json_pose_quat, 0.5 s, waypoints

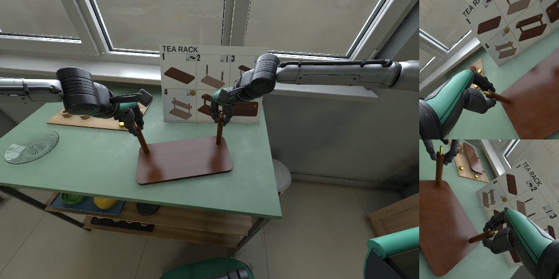R 524 -142 134, 0 -1 -100, 89 46 0, 11, tips 15 33 124, 24 59 125, 6 58 125, -10 42 56, -22 42 51. L 528 124 135, 0 1 -100, -99 14 0, 10, tips 15 -33 125, 25 -59 126, 7 -58 125, -10 -41 57, -22 -42 51. Base. Head -11 41. Camera 136 -17 493, 65 -15 -75, -20 -98 2
{"right": {"position": [0.524, -0.142, 0.134], "rotation": [0.002, 0.521, 0.854, -0.004], "gripper": 0.011, "thumb": [0.015, 0.033, 0.124], "index": [0.024, 0.059, 0.125], "middle": [0.006, 0.058, 0.125], "ring": [-0.010, 0.042, 0.056], "little": [-0.022, 0.042, 0.051]}, "left": {"position": [0.528, 0.124, 0.135], "rotation": [0.003, -0.657, 0.754, 0.000], "gripper": 0.010, "thumb": [0.015, -0.033, 0.125], "index": [0.025, -0.059, 0.126], "middle": [0.007, -0.058, 0.125], "ring": [-0.010, -0.041, 0.057], "little": [-0.022, -0.042, 0.051]}, "base": [0.000, 0.000, 0.000], "head": [-0.200, 0.720]}

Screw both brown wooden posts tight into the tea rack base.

{"right": {"position": [0.525, -0.140, 0.135], "rotation": [0.007, 0.808, 0.590, -0.002], "gripper": 0.000, "thumb": [0.017, 0.045, 0.120], "index": [0.022, 0.052, 0.123], "middle": [0.006, 0.053, 0.123]}, "left": {"position": [0.530, 0.126, 0.136], "rotation": [0.002, -0.320, 0.947, -0.001], "gripper": 0.000, "thumb": [0.016, -0.047, 0.120], "index": [0.023, -0.049, 0.123], "middle": [0.006, -0.052, 0.123], "ring": [-0.010, -0.043, 0.056]}}
